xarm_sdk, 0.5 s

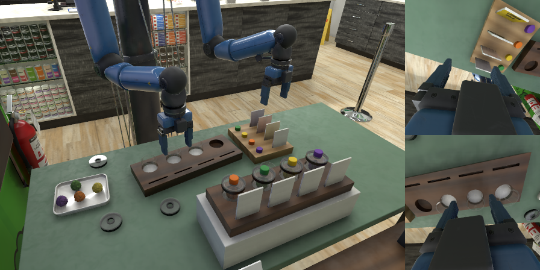R 442 -121 950, 0 0 -100, -6 -100 0, 74. L 455 296 1012, 0 0 -100, 0 -100 0, 94. Base. Camera 1057 -446 1466, -68 47 -56, 56 83 1
right.set_servo_cartesian([441.8, -121.3, 949.7, 179.8, 0.0, -3.2])
right.set_gripper_position(673)
left.set_servo_cartesian([454.8, 296.1, 1012.1, -180.0, 0.0, 0.0])
left.set_gripper_position(850)
base.move(0.0, 0.0, 0.0)

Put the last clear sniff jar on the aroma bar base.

right.set_servo_cartesian([514.1, -100.4, 966.0, 179.8, 0.2, -3.2])
left.set_servo_cartesian([455.4, 296.2, 1011.7, -180.0, 0.0, 0.0])
base.move(0.2, 0.0, 0.0)
